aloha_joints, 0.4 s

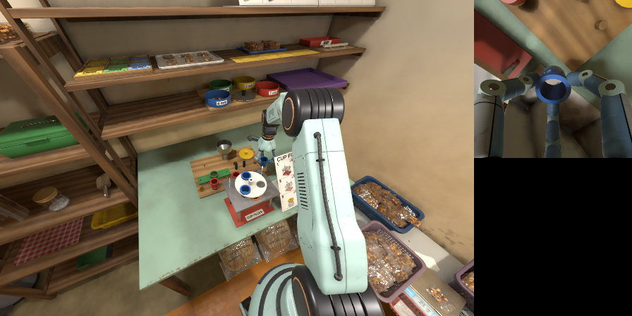R joints 21 41 83 2 52 55, 541 -210 971, 0 1 -100, 21 -98 -1, 41, tips 0 -28 146, 25 14 146, -24 14 146. Torso joints 320. Base. Head -24 44. Camera 43 176 1576, 65 -30 -70, -41 -91 0
[0.372, 0.722, 1.446, 0.042, 0.912, 0.959, 0.29, 0.000, -0.028, 0.146, 0.025, 0.014, 0.146, -0.024, 0.014, 0.146, 0.320, 0.000, 0.000, 0.000, -0.425, 0.769]

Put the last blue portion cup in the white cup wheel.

[0.329, 0.480, 1.619, 0.035, 0.957, 0.852, 0.18, 0.000, -0.016, 0.142, 0.010, 0.006, 0.140, -0.009, 0.005, 0.139, 0.320, 0.000, 0.000, 0.000, -0.423, 0.769]
